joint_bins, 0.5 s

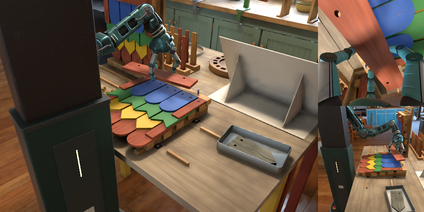R joints 86 26 87 -28 -85 -140, 62 -482 124, -1 3 -100, 66 75 1, 85, tips 0 -49 152, 50 29 153, -40 23 152. Torso joints 758. Base. Camera -787 204 633, 66 -53 -53, -62 -79 1

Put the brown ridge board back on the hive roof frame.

147 158 68 118 146 157 121 128 128 128 128 128 128 128 128 128 128 128 128 128
